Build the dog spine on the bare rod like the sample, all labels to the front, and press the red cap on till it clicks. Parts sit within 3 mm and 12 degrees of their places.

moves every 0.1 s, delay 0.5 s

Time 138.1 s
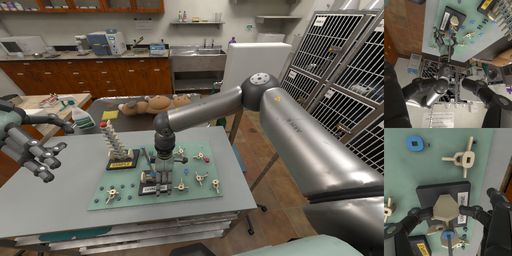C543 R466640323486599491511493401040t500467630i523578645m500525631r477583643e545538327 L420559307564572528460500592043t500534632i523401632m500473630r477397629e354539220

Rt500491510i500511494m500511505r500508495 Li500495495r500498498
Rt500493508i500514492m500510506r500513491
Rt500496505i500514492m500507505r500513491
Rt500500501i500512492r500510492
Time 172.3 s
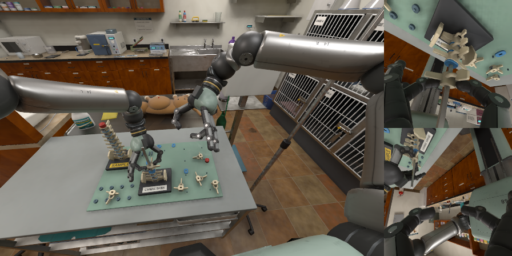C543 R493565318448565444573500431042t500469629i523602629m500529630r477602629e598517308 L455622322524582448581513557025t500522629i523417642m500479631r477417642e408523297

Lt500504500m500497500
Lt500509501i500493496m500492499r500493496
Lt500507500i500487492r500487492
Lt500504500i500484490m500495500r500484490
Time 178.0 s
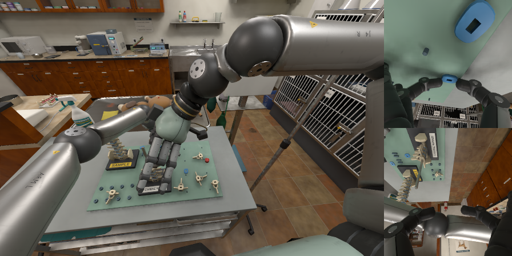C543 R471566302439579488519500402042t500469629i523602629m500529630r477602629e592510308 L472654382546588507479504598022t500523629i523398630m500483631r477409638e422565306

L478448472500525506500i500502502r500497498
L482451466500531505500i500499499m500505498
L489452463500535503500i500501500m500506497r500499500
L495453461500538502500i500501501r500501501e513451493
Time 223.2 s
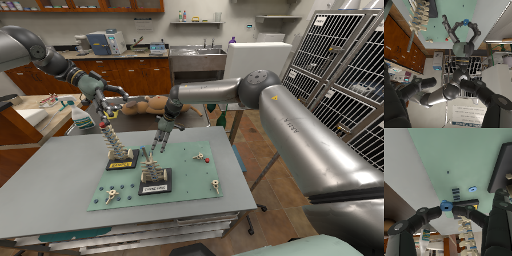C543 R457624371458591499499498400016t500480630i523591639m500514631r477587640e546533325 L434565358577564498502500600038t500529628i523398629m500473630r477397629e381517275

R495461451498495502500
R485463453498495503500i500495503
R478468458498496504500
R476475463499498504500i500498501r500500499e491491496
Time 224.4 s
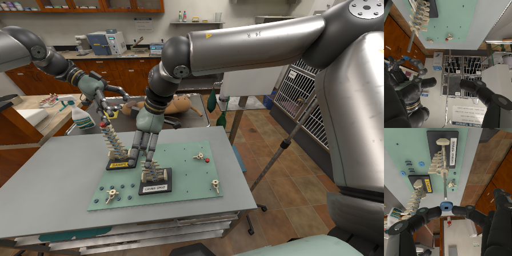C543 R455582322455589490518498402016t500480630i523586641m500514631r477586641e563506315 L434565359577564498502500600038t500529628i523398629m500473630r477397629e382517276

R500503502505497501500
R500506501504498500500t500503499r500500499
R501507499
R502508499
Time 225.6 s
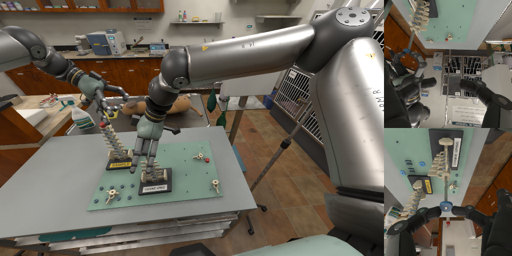C543 R454587322455589492521502402016t500480630i523591638m500513631r477591637e562508316 L434565359577564498502500600038t500529628i523398629m500473630r477397629e382517276

R502539499499500504500e502526512
R501535499499500503500e499521509
R501524499m500497499
R501512498t500501500m500499500
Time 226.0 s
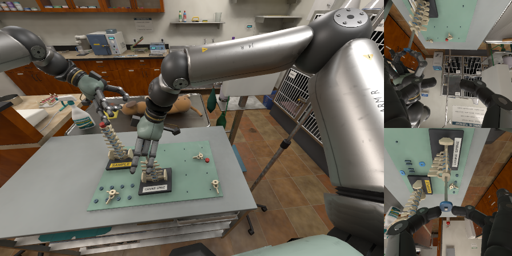C543 R454589322454589492521502402016t500480630i523591638m500513631r477591637e562509317 L434565359577564498502500600038t500529628i523398629m500473630r477397629e382517276

Rt500499500m500501500
hold
Rt500498500m500502500
Rt500498500
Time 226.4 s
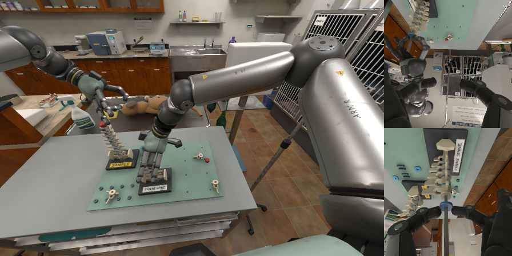C543 R454605322450586491521502402016t500480630i523591638m500513631r477591637e563519321 L434565358577564498502500600038t500529628i523398629m500473630r477397629e381517275

Rt500497500i500503498m500505500r500503498
Rt500495499i500507495m500508500r500506496
Rt500494500i500509493m500509500r500509494
Rt500496499i500508493r500508494
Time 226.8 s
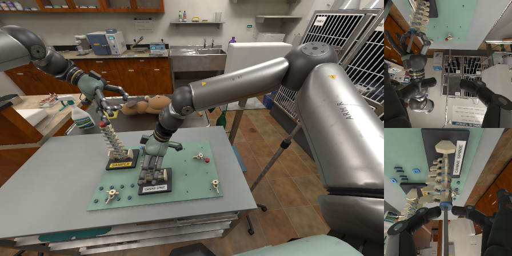C543 R454608322449586491521502402017t500479630i523591638m500514631r477591637e563520322 L434565358577564498502500600038t500529628i523398629m500473630r477397629e382517275

Ri500506495r500506495
Rr500504497
Ri500503498
hold
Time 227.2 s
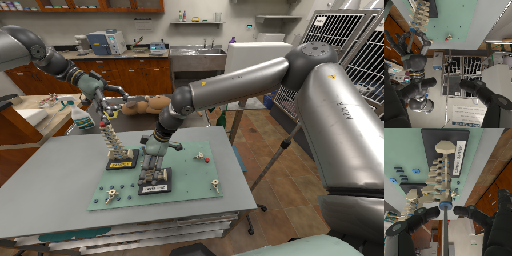C543 R454608322450586491521502402024t500477630i523593637m500518631r477593636e563520322 L434565358577564498502500600038t500529628i523398629m500473630r477397629e382517276

Rt500501500
hold
hold
R513488501 L495510487500491501500
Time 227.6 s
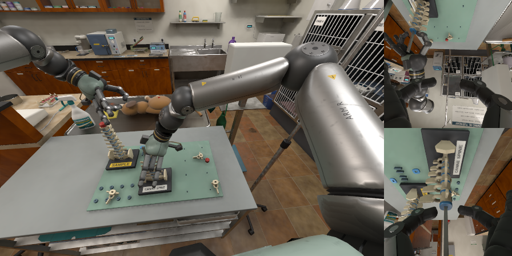C543 R454608322450586491521502402034t500473629i523602629m500525631r477602629e563520322 L434565358577564498502500600038t500529628i523398629m500473630r477397629e382517276

R524476503500501501500 L488522474499481503500
R522469496500507501500 L481530464498472505500e449536440
R515467487500514501500 L480534460498468507500t500501500m500499500
R507460479500524503500 L482540461496464508500m500498500
R501455471500532504500 L485545466494462509500
R498454469500536504500e486467484 L488548470491461510500
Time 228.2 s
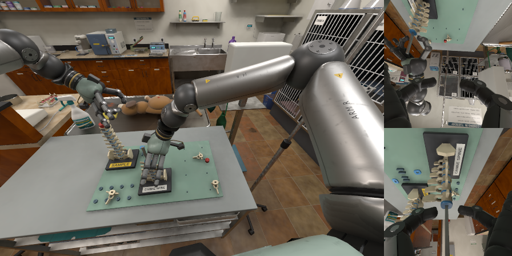C543 R457605322449586491520502402033t500473629i523603629m500525631r477602629e565519320 L432568355576565505493501600038t500529628i523398629m500473630r477397629e377519271

R497453468501537505500e471464482 L489549473489461509500
R497458472502533504500e465461477 L489550474487461508500
R497466478501527504500e468462472 L488553472485460506500
R498478485501518503500 L488553471484460504500
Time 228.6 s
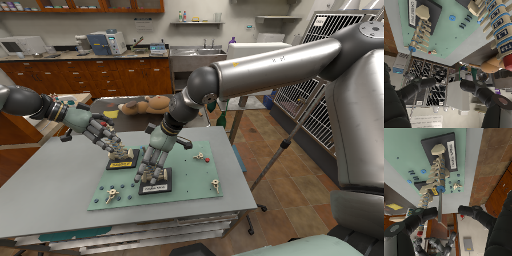C543 R462589317446584506493502400033t500474629i523603629m500525631r477602629e576513317 L423585341558573536445502584040t500530628i523398629m500472630r477397629e358535245

R501491493 L489551471484461502500
L490551472484464500500e509501531
R502500501499500500500 L490551473484468498500
L492545477487475497500
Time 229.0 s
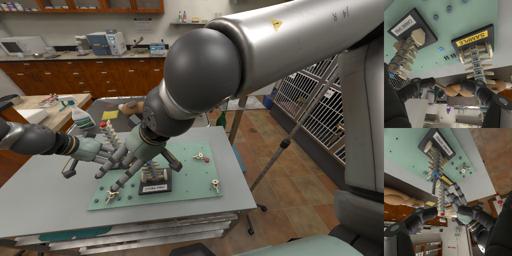C543 R460569305450580534445501416033t500474629i523603629m500525631r477602629e566496308 L417608329522586546407503538041t500530628i523398629m500471631r477397629e355541237

L495537485493485498500
L498523492497493499500
R502499498 L500509496
hold
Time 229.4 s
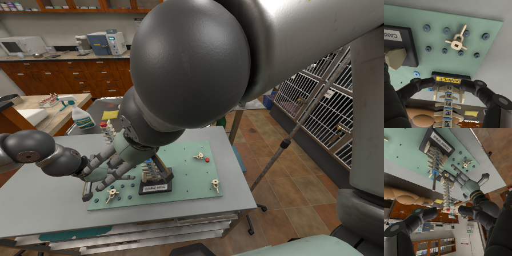C543 R460566302452579539436500423033t500474629i523603629m500525631r477602629e560489302 L411631316498596529402504482041t500530628i523398629m500471631r477397629e358541249

hold
hold
L501499500
hold
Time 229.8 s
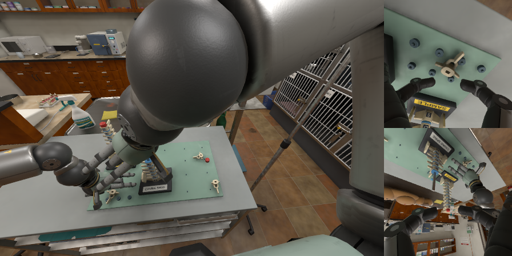C543 R460565302453579539436500423033t500474629i523603629m500525631r477602629e560489302 L408645310496598519408504462041t500530628i523398629m500471631r477397629e359546254

L501499500
hold
hold
hold
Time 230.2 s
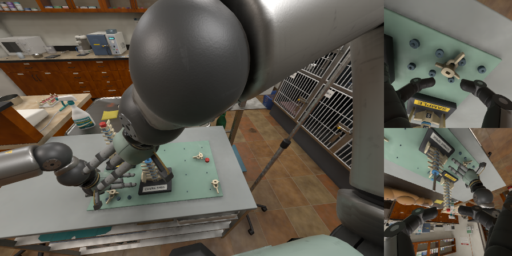C543 R460565302452579539436500423033t500474629i523603629m500525631r477602629e560489302 L408645310496598519408504462041t500530628i523398629m500471631r477397629e359546254

L502506497
L503514495
L503516495
L502514498t500498500m500502500
L502508499t500494500m500505500
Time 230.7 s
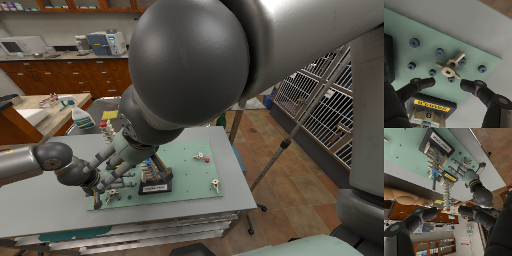C543 R460565302452579539436500423033t500474629i523603629m500525631r477602629e560489302 L408645311496598519408504462041t500530628i523398629m500471631r477397629e359546254

Lt500491500m500509500
L501499499t500489500m500511500
Lt500501500m500501499r500501501
Lt500501499i500503503m500503498r500504503
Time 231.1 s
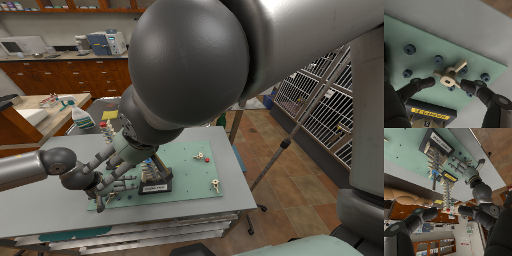C543 R460565302452579539436500423033t500474629i523603629m500525631r477602629e560489302 L409651310496598519408504462041t500530628i523398629m500471631r477397629e359549255

Lt500500498i500506505m500505496r500506505
Lt500497498m500507497r500506505
Lt500496499i500506505r500506505
Lt500495499i500506505r500506505
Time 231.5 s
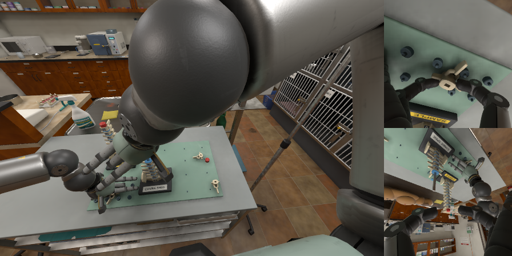C543 R460565302452579539436500423033t500474629i523603629m500525631r477602629e560489302 L409652310496598519408504462027t500523629i523398629m500478631r477397629e359550255

L501499499i500507505m500505499r500507505
Li500507505m500506499r500507504
Li500506504r500507504
R500498498 L501490499500501500500t500495498i500507504m500507498r500507504e500492499
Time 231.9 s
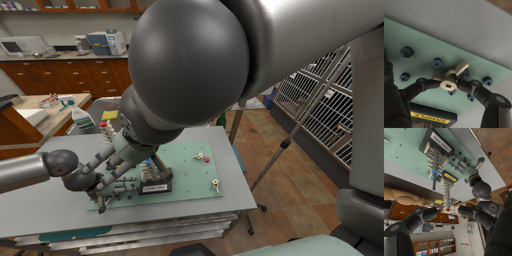C543 R460565302452579539436500423033t500474629i523603629m500525631r477602629e560489302 L409653310496598519408504462026t500524628i523403633m500480629r477402633e359550255

R499495496 L502474500500503500500i500505503r500507504
R499494496 L504461503501513500500i500504502r500507504
L507455505501530500500t500496499i500504502m500505499r500507503
L509454507501543500500t500497499i500502501m500504499r500502501
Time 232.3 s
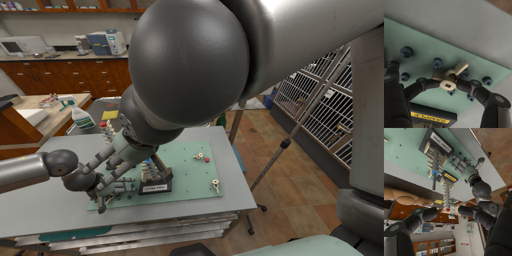C543 R460565302452579539436500423033t500474629i523603629m500525631r477602629e560489302 L409652310496598519408504462025t500523628i523410639m500480630r477411639e359550255

L510459508500546500500t500496499m500505499r500499499
L512464508501546500500i500501500m500506498r500498499e503485500
L514464509501547500500t500495498i500502501m500507497r500501500e504481504
L516463507501547500500i500503501m500508497r500502501
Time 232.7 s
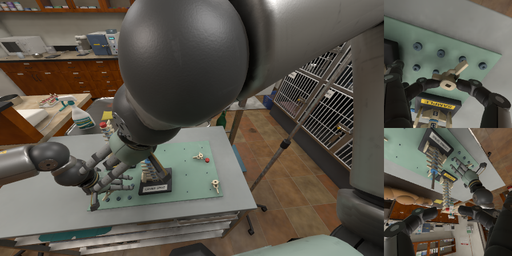C543 R459564301452579539436500423033t500474629i523603629m500525631r477602629e559489301 L410641310499598520403504477025t500523629i523415642m500480630r477418643e359546252

L518462505501546499500t500494497i500504502m500508496
L521461505502546498500r500502501e512475515
R501499498 L523462505501546498500m500509497e517467519
L526461505501547499500e524462524
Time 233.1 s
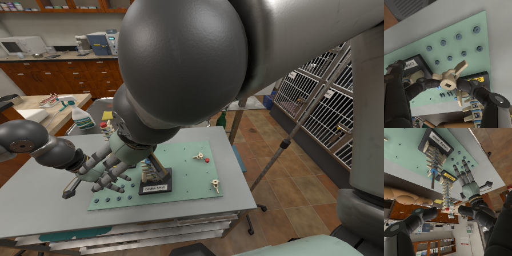C543 R459564302453579539436500423033t500474629i523603629m500525631r477602629e560489301 L415623314513598517411504545025t500523629i523418643m500480630r477419643e358540248

L529461506500546499500e531458527
L534459507500546500500e541453529
L540459507501546501500e551450529
L545462507501545502500e557454528
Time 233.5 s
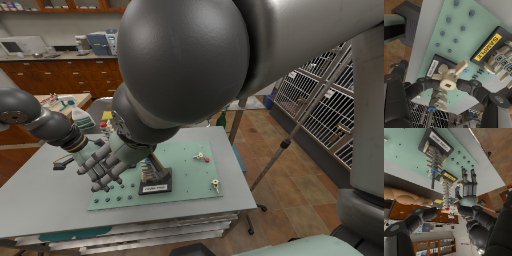C543 R459564301452579539436500423033t500474629i523603629m500525631r477602629e560489301 L423607317523597506461504592025t500523629i523421645m500480630r477421644e362530253

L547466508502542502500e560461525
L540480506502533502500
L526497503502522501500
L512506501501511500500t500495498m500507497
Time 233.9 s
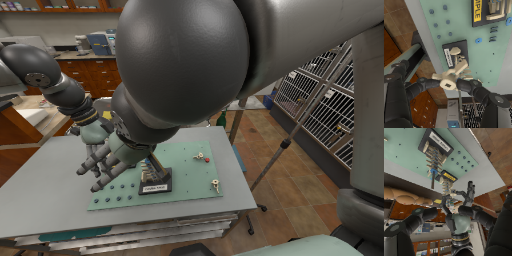C543 R459564301453579539436500423033t500474629i523603629m500525631r477602629e560488301 L436589319522597490530503595025t500523629i523422645m500480630r477422645e375511263

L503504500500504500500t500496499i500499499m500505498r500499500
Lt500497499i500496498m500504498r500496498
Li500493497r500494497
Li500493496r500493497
